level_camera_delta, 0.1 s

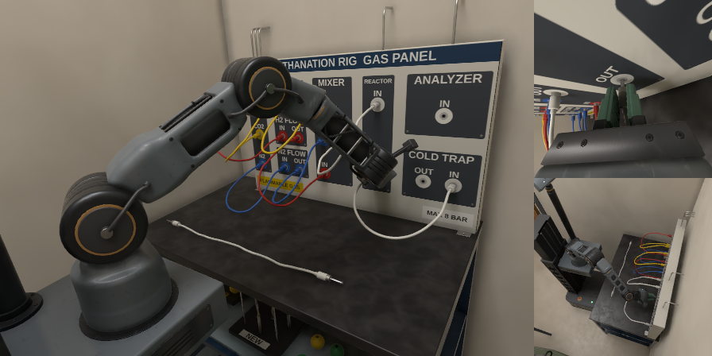R 264 334 870, 26 41 88, 60 65 -47, 14. Base. Camera 485, -3 35 94, 100 10 0

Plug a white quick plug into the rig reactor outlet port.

R512500515500500500486 B500500500
